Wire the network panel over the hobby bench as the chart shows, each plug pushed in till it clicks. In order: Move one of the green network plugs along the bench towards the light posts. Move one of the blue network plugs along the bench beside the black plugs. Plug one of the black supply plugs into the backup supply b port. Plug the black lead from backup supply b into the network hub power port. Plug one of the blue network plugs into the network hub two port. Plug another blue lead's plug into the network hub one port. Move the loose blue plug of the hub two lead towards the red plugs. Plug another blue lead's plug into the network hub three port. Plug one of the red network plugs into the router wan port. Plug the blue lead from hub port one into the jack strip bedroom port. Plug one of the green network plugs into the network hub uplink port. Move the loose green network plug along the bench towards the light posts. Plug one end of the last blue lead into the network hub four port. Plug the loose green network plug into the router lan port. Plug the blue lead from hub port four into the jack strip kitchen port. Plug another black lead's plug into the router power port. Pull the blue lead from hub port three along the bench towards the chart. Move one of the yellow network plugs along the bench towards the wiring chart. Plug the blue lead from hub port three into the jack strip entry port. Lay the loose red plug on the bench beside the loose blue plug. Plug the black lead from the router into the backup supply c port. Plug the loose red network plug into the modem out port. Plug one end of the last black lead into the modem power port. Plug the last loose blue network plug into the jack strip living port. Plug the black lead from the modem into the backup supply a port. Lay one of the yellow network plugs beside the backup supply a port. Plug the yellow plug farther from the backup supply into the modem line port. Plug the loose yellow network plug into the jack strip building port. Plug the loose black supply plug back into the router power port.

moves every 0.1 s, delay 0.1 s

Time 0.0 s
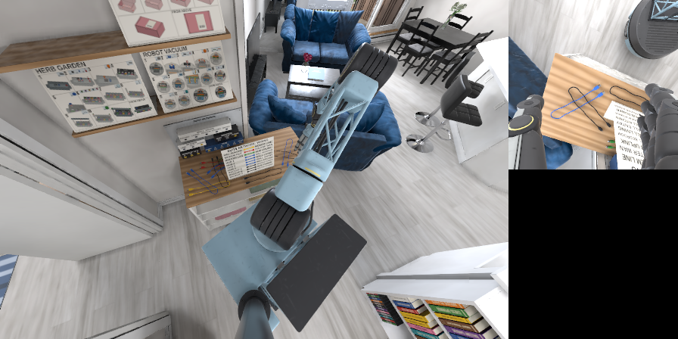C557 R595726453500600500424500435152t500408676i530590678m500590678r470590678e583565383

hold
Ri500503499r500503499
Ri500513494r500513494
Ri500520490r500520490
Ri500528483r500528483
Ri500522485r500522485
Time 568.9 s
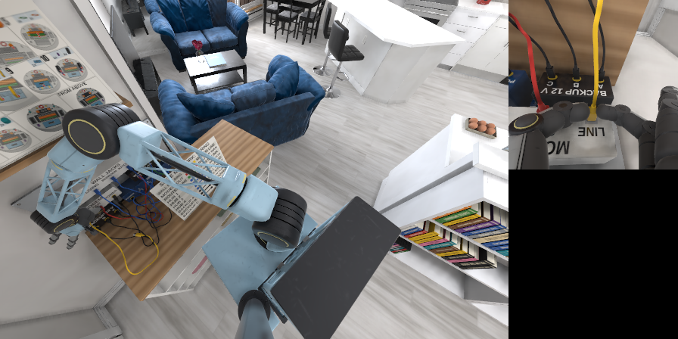C557 R298707314459589519448494415008t500483657i530610669m500514660r470626656e410573331

R495500503
hold
hold
R498500501t500511494i500504497m500483491
R501499499t500503499i500501499m500495499
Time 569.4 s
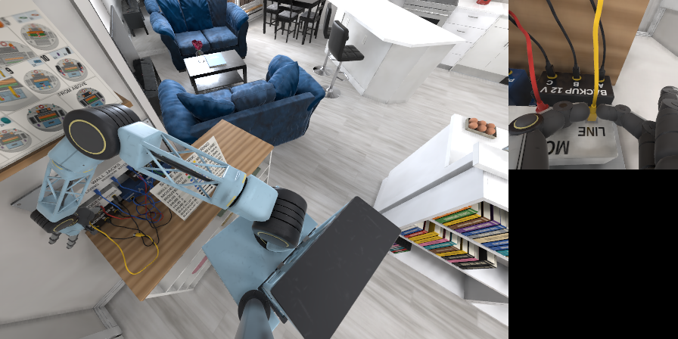C557 R298707314459589519448494415008t500483657i530610669m500514660r470626656e411573330

R504497498t500499500i500499500m500499500
R507493496i500500501m500501500
R515488493500499500500t500499499
R523484490500498500500t500498500i500507496m500503500
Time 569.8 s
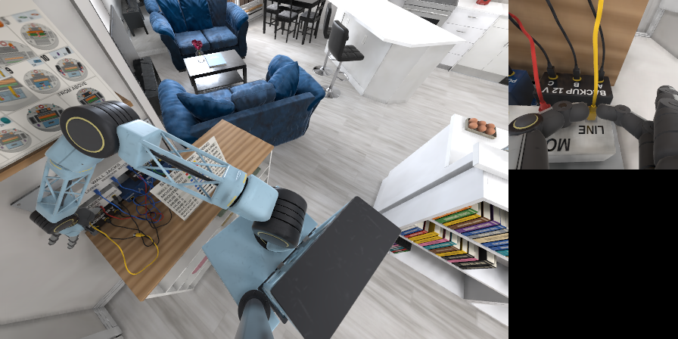C557 R301704312459589519449494414009t500482657i530607671m500515660r470626656e413568329

R534485488500495500500t500494500i500511492m500506500r500499501e517470500
R542488487500493501500i500510492m500506500e520467499
R548494489501491501500i500506495e521467496
R550500490501490501500i500505496e519470493
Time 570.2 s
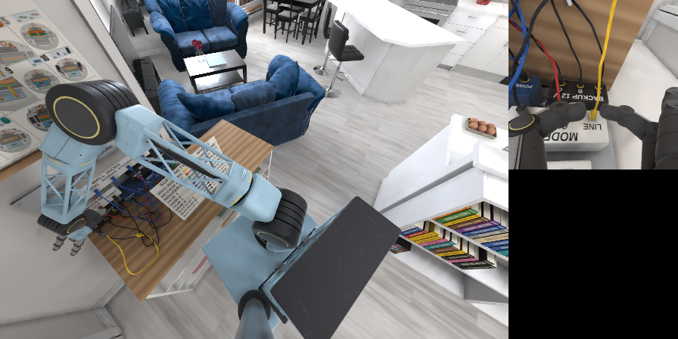C557 R318699306455588515458494410020t500477657i530615665m500521660r470625656e421554328

R546507493501490501500i500505496e515476492
R541511496501490501500t500500501e511489507
R537516498501490501500i500505496e508501524
R534520500500489502500i500505496
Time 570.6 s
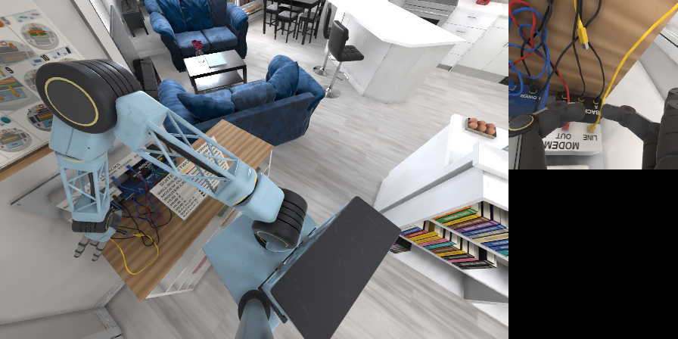C557 R336703304451587510472495404022t500476658i530618663m500521660r470625657e426548331

R531522500500489503500i500505496
R527527501500489503500i500505495
R521534502500489503500
R514534503500491503500
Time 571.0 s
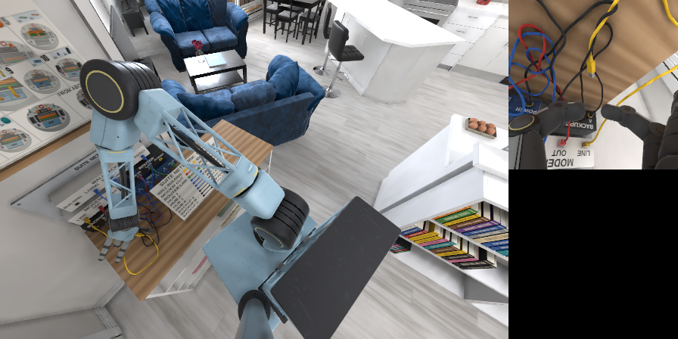C557 R348715304447585502489495401021t500476658i530623658m500521660r470625657e427560349

R506529503500494503500
R502520502500496502500
R501513502500497501500
R500507502
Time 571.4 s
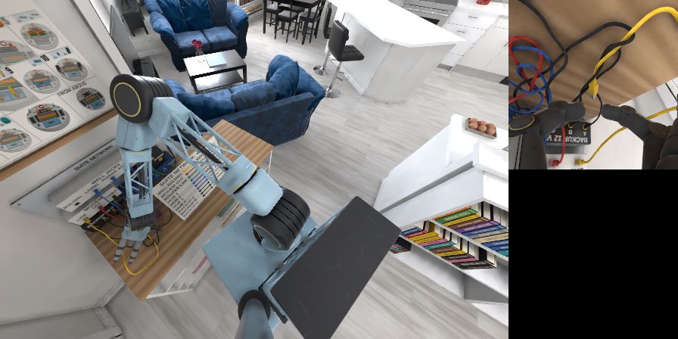C557 R350725305444583498496495400021t500476658i530624657m500521660r470625657e426571358

hold
hold
R502500499500502500500t500501500m500499500
R504500499499505499500t500501499m500498499e497497492
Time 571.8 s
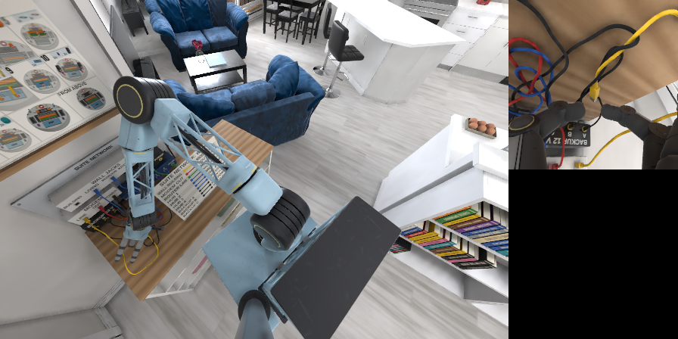C557 R350726305444583498495495400021t500477658i530624657m500521660r470625657e426572358

R507501497499509497500t500504498i500497503m500494497r500496503e495495488
R510502495499512496500t500501499i500500501m500498499r500499500e493496486
R512503494497517495500t500503499i500497503m500496498r500497503e491497484
R514504493496520495500t500500501i500501499m500502502r500503498
